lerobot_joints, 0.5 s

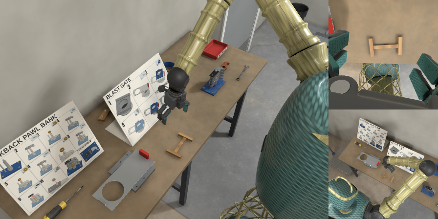R joints 128 31 36 127 -85 -47 -74, 593 -133 1067, 8 -1 -100, -44 -90 -3, 112. Torso joints 815. Base. Camera 264 657 2028, 29 -61 -74, -90 -43 0
{"j1.pos": 127.6, "j2.pos": 30.5, "j3.pos": 36.0, "j4.pos": 126.6, "j5.pos": -85.0, "j6.pos": -46.6, "j7.pos": -73.7, "grip.pos": 100, "t1.pos": 815.0, "forward.pos": 0.0, "left.pos": 0.0, "turn_left.pos": 0.0}

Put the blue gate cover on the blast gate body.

{"j1.pos": 134.9, "j2.pos": 38.4, "j3.pos": 29.8, "j4.pos": 130.9, "j5.pos": -86.8, "j6.pos": -49.3, "j7.pos": -72.0, "grip.pos": 100, "t1.pos": 814.1, "forward.pos": 0.0, "left.pos": 0.0, "turn_left.pos": 0.0}
